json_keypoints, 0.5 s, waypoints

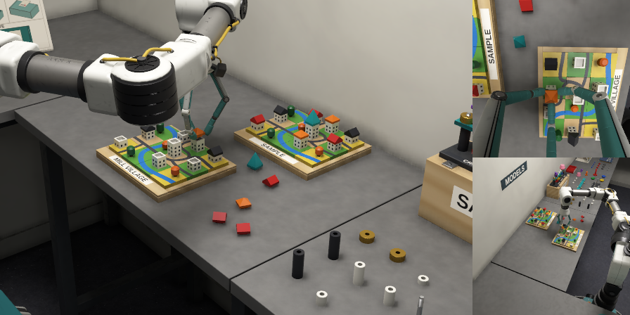R 493 -328 72, 0 0 -100, -87 49 0, 25, tips 0 -20 199, 17 10 199, -15 9 199. Base. Camera -401 -1537 833, 56 67 -48, 77 -63 1
{"arm": {"points": [492.9, -327.5, 192.4, 512.5, -338.7, 72.4, 473.2, -316.5, 72.4], "thumb": [0.0, -19.6, 199.3], "index": [17.0, 10.0, 199.2], "middle": [-15.1, 9.1, 198.8]}, "base": [0.0, 0.0, 0.000]}

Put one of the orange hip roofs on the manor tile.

{"arm": {"points": [493.6, -327.4, 182.1, 507.1, -335.2, 62.1, 479.8, -319.9, 62.2], "thumb": [0.0, -14.9, 197.9], "index": [11.9, 5.4, 197.3], "middle": [-12.1, 7.1, 198.8]}, "base": [0.0, 0.4, 0.000]}
